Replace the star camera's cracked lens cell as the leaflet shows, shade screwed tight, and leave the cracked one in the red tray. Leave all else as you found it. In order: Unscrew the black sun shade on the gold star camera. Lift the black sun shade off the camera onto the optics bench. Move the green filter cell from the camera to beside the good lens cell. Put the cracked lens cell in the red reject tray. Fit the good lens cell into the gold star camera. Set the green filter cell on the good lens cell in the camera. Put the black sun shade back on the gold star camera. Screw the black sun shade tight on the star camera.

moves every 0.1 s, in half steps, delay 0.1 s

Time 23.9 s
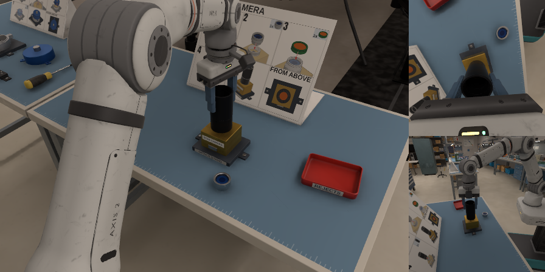C540 R508624426501600499424501436057e473543342

R500498502500394502500
R500498502500396502500
R500498500500396502500
R500498500500396502500
R500498500500396502500
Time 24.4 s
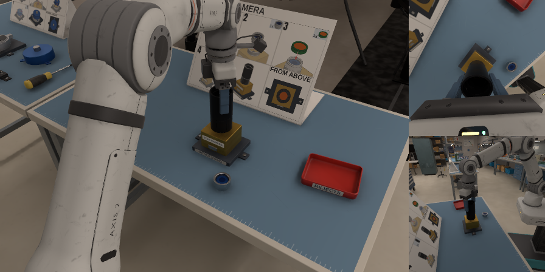C540 R508624426501600500522500402057e474543342

R500498500500398502500
R500498500500420502500
R500498500500446502510
R500498500500472502509
R500498500500490502500
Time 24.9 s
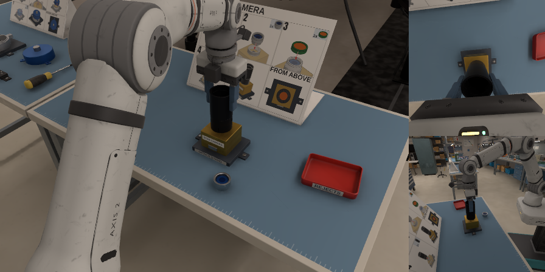C540 R508624426501600500581499442057e474543342

hold
hold
hold
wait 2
R500500500500546500500
R500500500500592500500
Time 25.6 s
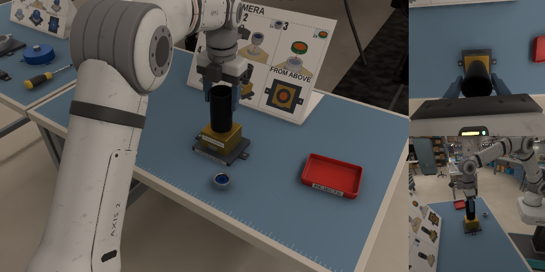C540 R508624426500600500580500440066e474543342

R500500498498608500500
R500500498498608500500
R500500500500608500500
R500500500500608500500
R500498500498608500500
